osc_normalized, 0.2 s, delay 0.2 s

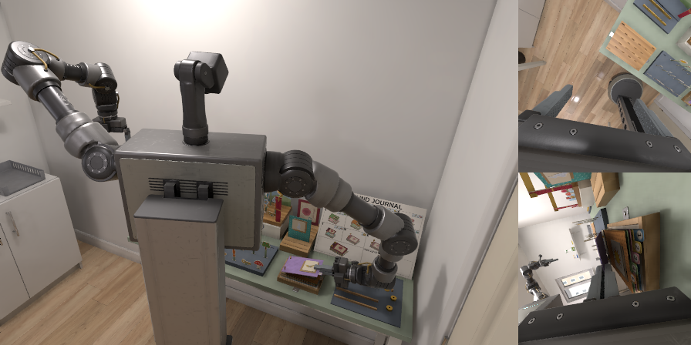R 288 -392 879, 33 92 -21, -7 -20 -98, 3. L 425 436 1292, 0 0 -100, 0 -100 0, 110. Base. Camera -719 -216 1797, 89 6 -45, 8 -100 3

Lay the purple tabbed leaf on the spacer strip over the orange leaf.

[0.000, 0.000, 0.000, 0.000, 0.000, 0.000, 0.40, 0.000, 0.000, 0.000, 0.000, 0.000, 0.000, -1.00, 0.000, 0.000, 0.000]
